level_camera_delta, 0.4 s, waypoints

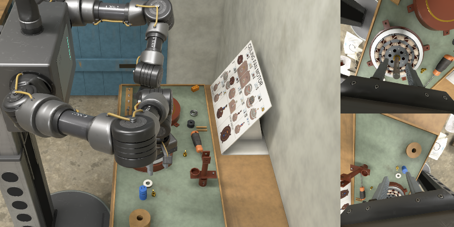R -2 1085 895, 0 100 0, -85 0 -53, 46. L -40 1178 1131, 0 100 0, 95 0 30, 47. Base. Camera 1294, 2 69 73, 100 -4 0

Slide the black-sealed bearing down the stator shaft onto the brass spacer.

R500500500 L506432508500501501500 B500500500
